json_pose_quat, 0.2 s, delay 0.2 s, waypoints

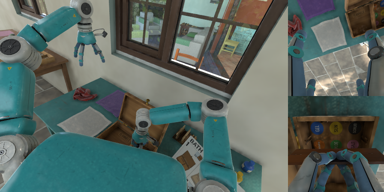R 327 -42 138, 0 1 -100, -34 94 1, 5, tips 0 -9 122, 10 0 122, 0 10 123, -10 0 123. L 500 282 506, 0 0 -100, 0 -100 0, 126, tips 0 73 123, 73 0 123, 0 -73 123, -73 0 123. Base. Camera -104 -91 811, 78 10 -61, 20 -97 10
{"right": {"position": [0.327, -0.042, 0.138], "rotation": [0.001, -0.175, 0.985, 0.005], "gripper": 0.005, "thumb": [0.000, -0.009, 0.122], "index": [0.010, 0.000, 0.122], "middle": [0.000, 0.010, 0.123], "ring": [-0.010, 0.000, 0.123]}, "left": {"position": [0.500, 0.282, 0.506], "rotation": [0.000, -1.000, -0.001, 0.002], "gripper": 0.126, "thumb": [0.000, 0.073, 0.123], "index": [0.073, 0.000, 0.123], "middle": [0.000, -0.073, 0.123], "ring": [-0.073, 0.000, 0.123]}, "base": [0.000, 0.000, 0.000]}

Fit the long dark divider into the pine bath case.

{"right": {"position": [0.327, -0.043, 0.128], "rotation": [0.001, -0.175, 0.984, 0.005], "gripper": 0.000, "thumb": [0.000, 0.006, 0.113], "index": [-0.010, -0.002, 0.109], "middle": [0.000, -0.012, 0.108], "ring": [0.011, -0.002, 0.109]}, "left": {"rotation": [0.000, -1.000, 0.000, 0.000]}}
